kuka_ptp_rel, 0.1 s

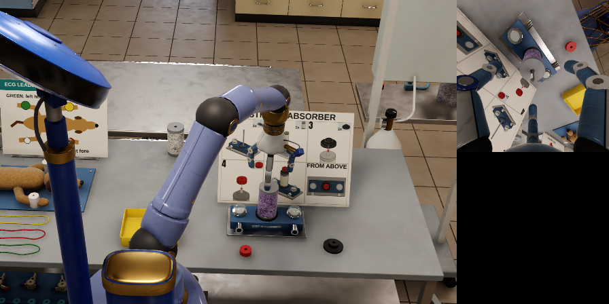R joints 46 30 15 86 -8 65 -141, 470 -294 204, 0 0 -100, -37 93 0, 112, tips 0 -63 147, 56 32 146, -56 32 147. Torso joints 567. Base. Camera -1065 -146 1391, 81 -1 -59, 1 -100 3

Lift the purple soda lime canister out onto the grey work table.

PTP_REL {A1 -0.04, A2 0.83, A3 -0.15, A4 0.90, A5 -0.27, A6 -1.70, A7 0.16}
GRIP(90.1)
SET_thumb({thumb_x 0.0, thumb_y 1.4, thumb_z 0.0})
SET_index({index_x -2.8, index_y -1.7, index_z 0.0})
SET_middle({middle_x 2.4, middle_y -1.5, middle_z 0.0})
